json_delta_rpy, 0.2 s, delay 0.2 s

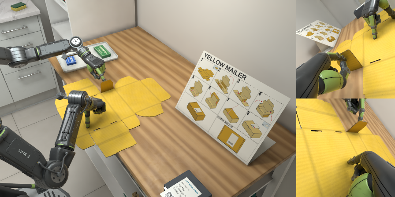R 454 -71 872, 0 0 -100, 80 61 0, 73, tips 15 -14 122, 15 105 124, 7 43 74, -10 40 66, -21 39 60. L 588 142 896, 10 -33 -94, -27 90 -35, 0, tips 33 -78 95, 29 -109 122, 5 -40 64, -10 -37 59, -22 -37 54. Base. Camera 151 -977 1761, 42 64 -65, 83 -55 0

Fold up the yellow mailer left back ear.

{"right": {"grip": 0.72}, "left": {"position": {"x": -0.6, "y": -16.9, "z": -10.0}, "rotation": {"roll": 3.4, "pitch": 1.0, "yaw": 0.0}}}
